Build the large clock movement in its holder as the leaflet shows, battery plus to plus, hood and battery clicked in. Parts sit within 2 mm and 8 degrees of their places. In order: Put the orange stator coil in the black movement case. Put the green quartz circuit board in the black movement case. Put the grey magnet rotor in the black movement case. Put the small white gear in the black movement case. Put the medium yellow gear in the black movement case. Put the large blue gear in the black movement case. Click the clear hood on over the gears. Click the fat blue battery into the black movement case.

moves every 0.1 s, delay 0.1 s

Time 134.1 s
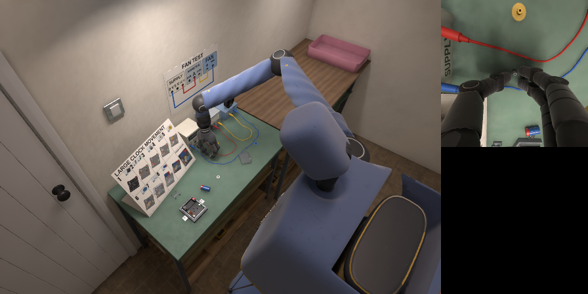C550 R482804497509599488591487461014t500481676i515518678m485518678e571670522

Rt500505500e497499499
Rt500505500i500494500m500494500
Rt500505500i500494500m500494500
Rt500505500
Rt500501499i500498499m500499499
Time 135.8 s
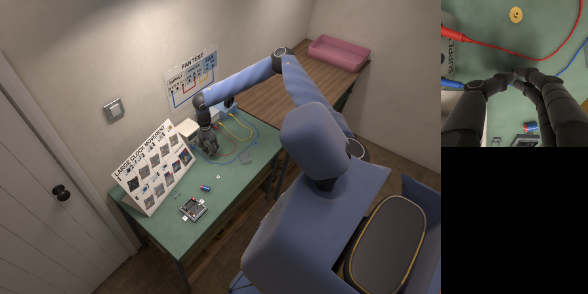C550 R483800497509599488591487462000t500488676i515510678m485508678e572666522

R500494499
hold
R500499499
hold
hold
R500497497
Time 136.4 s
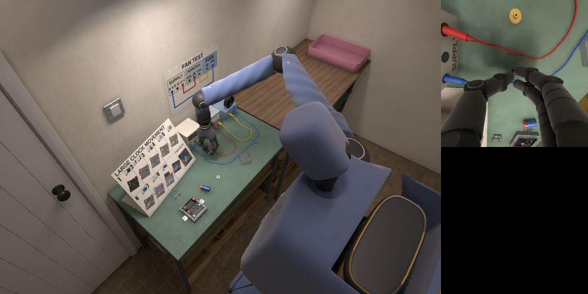C550 R482799497509599488591487461000t500488676i515510678m485508678e572666522

R500495495500498500500
R499492489501494500500
R497490481501491500500
R495488471501487501500
R494488464500484501500
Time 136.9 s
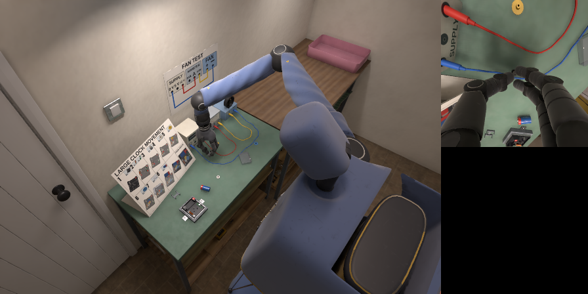C550 R481795490510599490596488474000t500488676i515510678m485508678e569663521

R494489456500482500500e478491494
R494490450501482500500e473491492
R492492446501482500500e470494491
R492493446500482500500e468495489
R493494447500482500500e466495487
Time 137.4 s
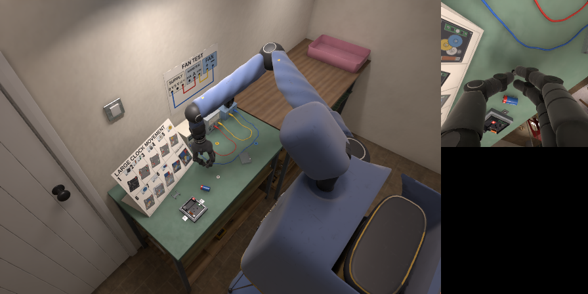C550 R478791466511599495599489504000t500488676i515510678m485508678e557659517

R493495446500481500500e463497485
R493497446500481500500e461499483
R492499446500482499500e458500480
R492500446499482499500e458501478
R492500446499482499500
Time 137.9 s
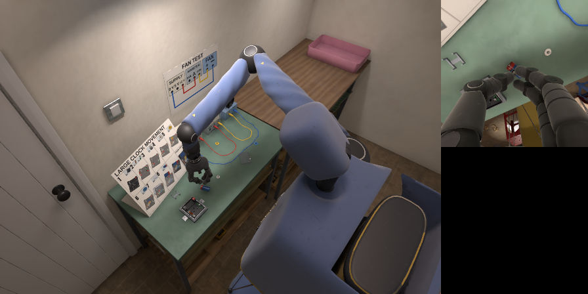C550 R474790435513599500590489541000t500488676i515510678m485508678e531657504

R493501447500482499500
R494503449500482499500
R494504453499482499500e461497469
R494505459499483499500e462484464
R496505468500486499500e468485467
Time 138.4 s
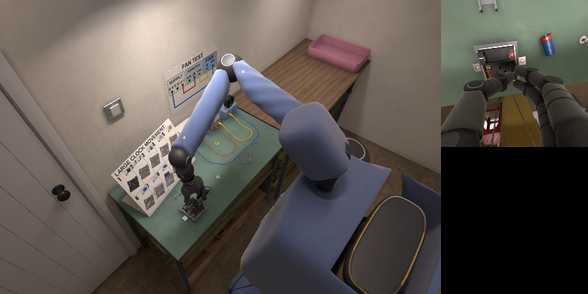C550 R471792411514599504573487567000t500488676i515510678m485508678e511656491

R497505475500488499500e477498477
R498505483499492500500
R499504490499496500500
R500502495500498500500
R500501497
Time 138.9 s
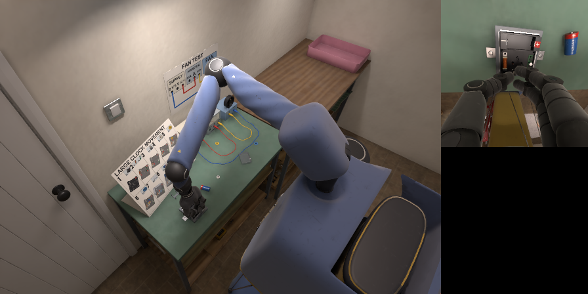C550 R470795401514599506561487578000t500488676i515510678m485508678e499654479

hold
hold
hold
R500501499
R499504499
R499504499
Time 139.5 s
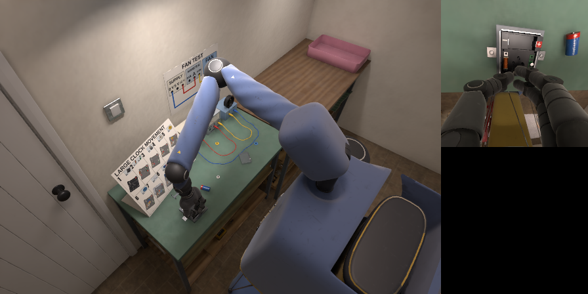C550 R470796401514599506561487578000t500488676i515510678m485508678e499655479

R500503499
hold
hold
hold
hold
